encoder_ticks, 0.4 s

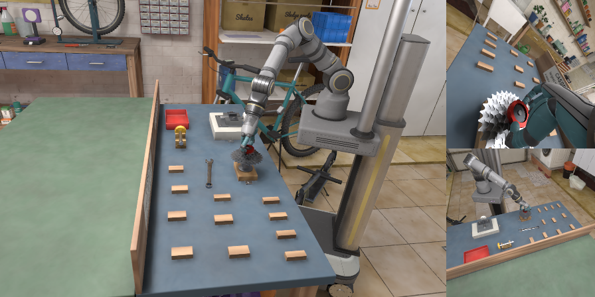R joints -15 44 50 97 -41 21 3, 326 450 893, 0 -1 -100, 21 98 -1, 22, tips 12 16 90, 13 64 91, 5 37 53. Torso joints 531. Base. Camera 181 1316 1377, 22 -85 -48, -96 -28 6
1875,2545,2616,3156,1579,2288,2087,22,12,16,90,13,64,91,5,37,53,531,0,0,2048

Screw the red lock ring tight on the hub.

1988,2778,2837,3031,1580,2501,1668,7,14,27,87,15,51,87,5,37,53,531,0,0,2048
